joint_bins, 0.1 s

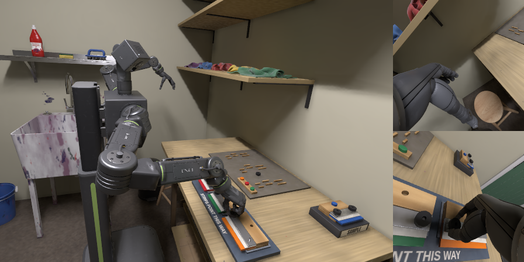R joints 107 114 -120 122 48 -55 52, 356 -514 58, 0 0 -100, 87 -50 0, 12, tips 12 22 105, 13 56 106, 6 37 59, -9 35 52, -18 34 47. L joints 38 119 -15 109 115 -69 10, 378 448 373, 0 0 -100, -100 0 0, 81, tips 13 10 103, 18 -89 104, 3 -90 105, -11 -90 102, -24 -88 86. Torso joints 667. Base. Camera -37 -1017 559, 39 87 -31, 92 -39 6

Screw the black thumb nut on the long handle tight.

128 128 128 128 128 128 128 55 127 127 128 129 129 128 128 128 128 128 128 128 128 128 128 128 128 128 128 128 128 128 255 128 128 128 128 128 128 128 128 128 128 128 128 128 128 128 128 128 128 128
